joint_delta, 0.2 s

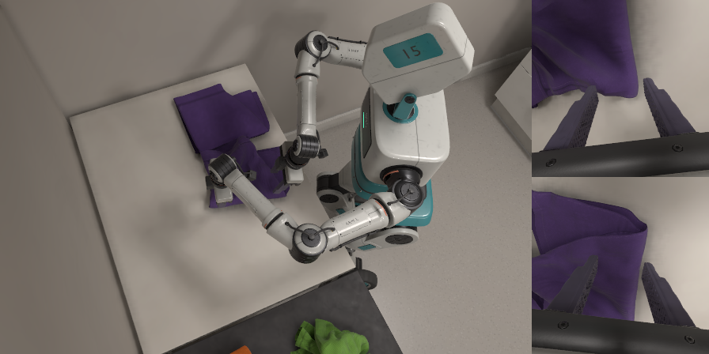R joints 113 -10 -104 90 -82 78 -94, 393 112 886, 26 -5 -96, -19 98 -10, 61. L joints 96 36 -91 77 -82 83 -122, 570 180 889, 8 -16 -98, -27 95 -17, 63. Torso joints 277. Base. Camera 451 808 2243, -2 -46 -89, -100 -8 6

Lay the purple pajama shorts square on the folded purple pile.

R492463495465502515461500 L500501500501500499501499 B500500500
